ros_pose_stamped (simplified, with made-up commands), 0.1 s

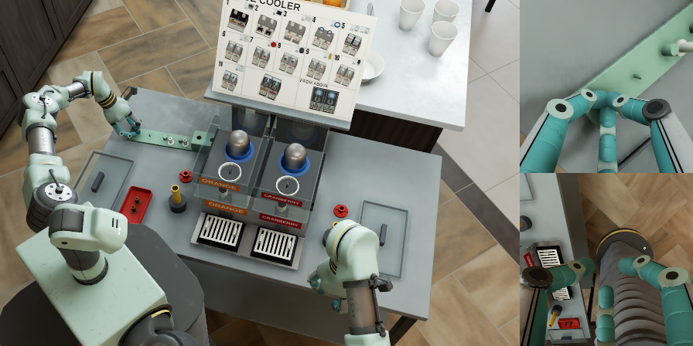R 393 -326 406, 0 -1 -100, -100 0 0, 31, tips 0 -23 147, 20 12 147, -21 12 147. L 444 591 23, 26 -35 -90, 54 -72 44, 0, tips 0 7 146, 6 -2 145, -9 -3 146. Base. Camera -34 -498 1512, 39 38 -84, 74 -67 4
right_pose: {position: {x: 0.3927, y: -0.3258, z: 0.4061}, orientation: {x: 0.707, y: -0.707, z: 0.002, w: 0.002}}
right_gripper: {position: 0.0311}
right_thumb: {thumb_x: 0.0000, thumb_y: -0.0232, thumb_z: 0.1469}
right_index: {index_x: 0.0204, index_y: 0.0119, index_z: 0.1468}
right_middle: {middle_x: -0.0208, middle_y: 0.0117, middle_z: 0.1470}
left_pose: {position: {x: 0.4438, y: 0.5911, z: 0.0230}, orientation: {x: 0.924, y: 0.309, z: 0.071, w: 0.213}}
left_gripper: {position: 0.0000}
left_thumb: {thumb_x: 0.0000, thumb_y: 0.0070, thumb_z: 0.1460}
left_index: {index_x: 0.0059, index_y: -0.0017, index_z: 0.1454}
left_middle: {middle_x: -0.0093, middle_y: -0.0032, middle_z: 0.1455}
base: {forward: 0.0000, left: 0.0000, turn_left: 0.000}

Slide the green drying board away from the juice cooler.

right_pose: {position: {x: 0.3927, y: -0.3258, z: 0.4062}, orientation: {x: 0.707, y: -0.707, z: 0.002, w: 0.002}}
right_gripper: {position: 0.0309}
right_index: {index_x: 0.0201, index_y: 0.0113, index_z: 0.1468}
right_middle: {middle_x: -0.0201, middle_y: 0.0115, middle_z: 0.1470}
left_pose: {position: {x: 0.4428, y: 0.5932, z: 0.0223}, orientation: {x: 0.924, y: 0.310, z: 0.071, w: 0.212}}
left_thumb: {thumb_x: 0.0000, thumb_y: -0.0011, thumb_z: 0.1411}
left_index: {index_x: -0.0049, index_y: 0.0015, index_z: 0.1394}
left_middle: {middle_x: 0.0034, middle_y: 0.0018, middle_z: 0.1390}
base: {forward: 0.0000, left: 0.0001, turn_left: 0.000}
